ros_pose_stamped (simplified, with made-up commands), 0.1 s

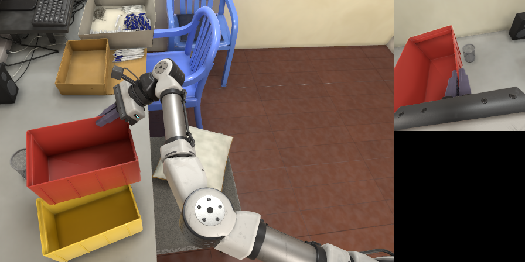R 969 -53 1022, 55 64 -54, 75 -67 -2, 3. Camera 572 226 1636, 22 -52 -82, -87 -49 8
pose: {position: {x: 0.9689, y: -0.0533, z: 1.0220}, orientation: {x: -0.802, y: -0.354, z: -0.436, w: 0.206}}
gripper: {position: 0.0030}

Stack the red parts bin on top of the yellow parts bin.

pose: {position: {x: 0.9419, y: -0.0100, z: 1.0229}, orientation: {x: -0.803, y: -0.344, z: -0.438, w: 0.212}}
gripper: {position: 0.0003}
